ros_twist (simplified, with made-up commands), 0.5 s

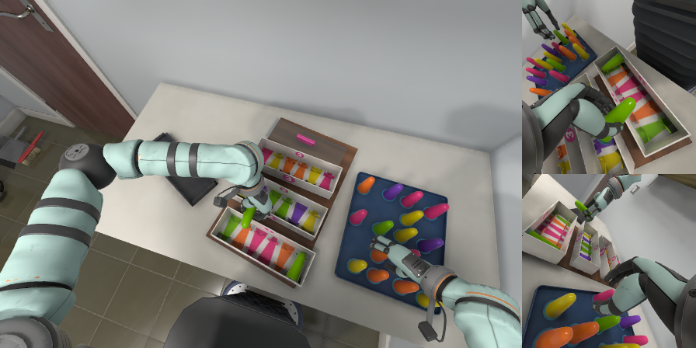R 374 -252 153, 14 15 -98, 62 76 21, 38, tips 12 14 104, 18 65 106, 4 65 105. L 388 81 142, -14 41 -90, 6 91 41, 23, tips 13 -21 104, 18 -56 105, 3 -57 105. Base. Camera 237 -29 760, 39 17 -91, 31 -95 -5

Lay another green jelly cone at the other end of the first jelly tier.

right_twist: {linear: {x: -0.048, y: -0.070, z: -0.071}, angular: {x: -0.25, y: 0.22, z: 0.14}}
right_gripper: {position: 0.039}
right_thumb: {thumb_x: 0.000, thumb_y: 0.000, thumb_z: 0.000}
right_index: {index_x: 0.000, index_y: 0.000, index_z: 0.000}
right_middle: {middle_x: 0.000, middle_y: 0.000, middle_z: 0.000}
left_twist: {linear: {x: -0.066, y: 0.101, z: -0.058}, angular: {x: 0.32, y: -0.27, z: -0.44}}
left_gripper: {position: 0.008}
left_thumb: {thumb_x: 0.000, thumb_y: 0.000, thumb_z: 0.000}
left_index: {index_x: 0.000, index_y: 0.000, index_z: 0.000}
left_middle: {middle_x: 0.000, middle_y: 0.000, middle_z: 0.000}
cmd_vel: {linear: {x: 0.000, y: 0.000}, angular: {z: 0.000}}
